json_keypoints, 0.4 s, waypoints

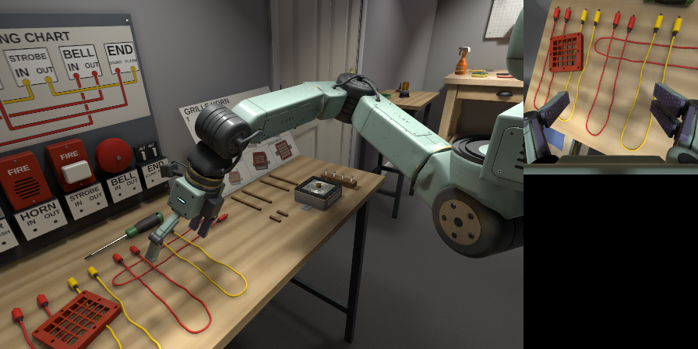R 594 366 98, 27 39 -88, 46 -86 -24, 117. Base. Camera 131 483 449, 73 -52 -44, -60 -80 -6
{"arm": {"points": [561.3, 319.0, 204.0, 562.5, 424.6, 114.8, 625.2, 306.8, 81.9]}, "base": [0.0, 0.0, 0.000]}

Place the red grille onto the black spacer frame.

{"arm": {"points": [552.9, 472.5, 180.7, 563.6, 577.9, 91.8, 634.3, 462.1, 69.4]}}
